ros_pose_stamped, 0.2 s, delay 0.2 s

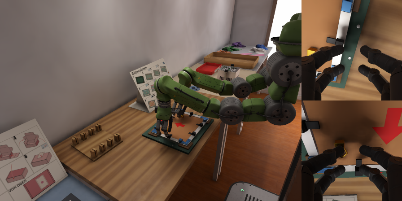R 560 102 57, 17 0 -99, 0 100 0, 23, tips 18 -19 146, 18 20 147, -18 20 147, -18 -20 146. L 515 333 79, 0 0 -100, -22 97 0, 25, tips 18 20 147, 18 -20 146, -18 -20 146, -18 20 146. Base. Camera 73 1042 668, 53 -72 -44, -81 -58 -3
right_pose: {position: {x: 0.5598, y: 0.1017, z: 0.0573}, orientation: {x: -0.001, y: 0.996, z: 0.001, w: 0.085}}
right_gripper: {position: 0.0230}
right_thumb: {thumb_x: 0.0183, thumb_y: -0.0189, thumb_z: 0.1463}
right_index: {index_x: 0.0184, index_y: 0.0201, index_z: 0.1468}
right_middle: {middle_x: -0.0184, middle_y: 0.0199, middle_z: 0.1466}
right_ring: {ring_x: -0.0184, ring_y: -0.0196, ring_z: 0.1465}
left_pose: {position: {x: 0.5147, y: 0.3331, z: 0.0785}, orientation: {x: 0.112, y: -0.994, z: 0.000, w: 0.000}}
left_gripper: {position: 0.0247}
left_thumb: {thumb_x: 0.0182, thumb_y: 0.0205, thumb_z: 0.1466}
left_index: {index_x: 0.0184, index_y: -0.0202, index_z: 0.1462}
left_middle: {middle_x: -0.0184, middle_y: -0.0196, middle_z: 0.1462}
left_ring: {ring_x: -0.0184, ring_y: 0.0197, ring_z: 0.1463}
base: {forward: 0.0000, left: 0.0000, turn_left: 0.000}

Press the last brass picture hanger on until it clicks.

right_pose: {position: {x: 0.5578, y: 0.0943, z: 0.0315}, orientation: {x: -0.001, y: 0.996, z: 0.001, w: 0.084}}
right_gripper: {position: 0.0250}
right_thumb: {thumb_x: 0.0181, thumb_y: -0.0213, thumb_z: 0.1472}
right_index: {index_x: 0.0184, index_y: 0.0202, index_z: 0.1467}
right_middle: {middle_x: -0.0184, middle_y: 0.0193, middle_z: 0.1468}
right_ring: {ring_x: -0.0184, ring_y: -0.0197, ring_z: 0.1469}
left_pose: {position: {x: 0.5141, y: 0.3320, z: 0.0793}, orientation: {x: 0.112, y: -0.994, z: 0.000, w: 0.000}}
left_gripper: {position: 0.0251}
left_thumb: {thumb_x: 0.0181, thumb_y: 0.0202, thumb_z: 0.1465}
left_index: {index_x: 0.0184, index_y: -0.0203, index_z: 0.1462}
left_middle: {middle_x: -0.0184, middle_y: -0.0193, middle_z: 0.1463}
left_ring: {ring_x: -0.0184, ring_y: 0.0199, ring_z: 0.1463}
base: {forward: 0.0002, left: 0.0000, turn_left: 0.000}
